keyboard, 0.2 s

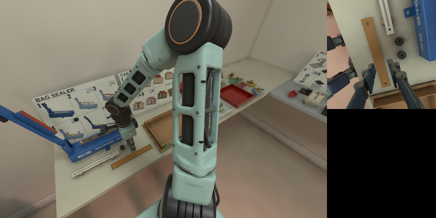R -163 590 370, 0 100 1, -54 -1 84, 33. Base. Camera 673, 0 68 74, 100 0 0

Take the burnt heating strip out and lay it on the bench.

> a34 r21 w18
